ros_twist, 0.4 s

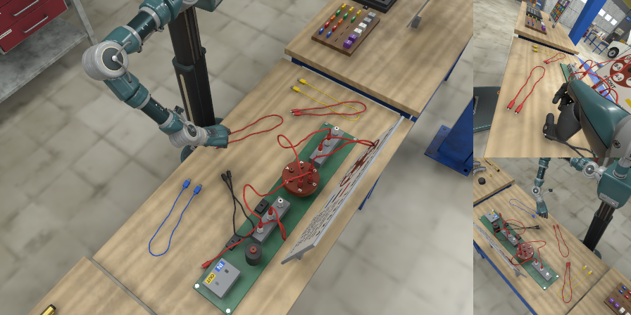R 258 -355 958, -12 17 -98, 60 80 6, 12, tips 17 28 107, 17 66 108, 7 43 74, -10 40 66, -21 39 59. Base. Camera 782 -1017 2181, -30 44 -85, 87 49 -5

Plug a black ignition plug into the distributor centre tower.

twist: {linear: {x: 0.070, y: -0.138, z: -0.155}, angular: {x: 0.17, y: 0.38, z: -0.10}}
gripper: {position: 0.012}
thumb: {thumb_x: 0.000, thumb_y: 0.000, thumb_z: 0.000}
index: {index_x: 0.000, index_y: 0.000, index_z: 0.000}
middle: {middle_x: 0.000, middle_y: 0.000, middle_z: 0.000}
ring: {ring_x: 0.000, ring_y: 0.000, ring_z: 0.000}
little: {little_x: 0.000, little_y: 0.000, little_z: 0.000}
cmd_vel: {linear: {x: 0.000, y: 0.000}, angular: {z: 0.000}}
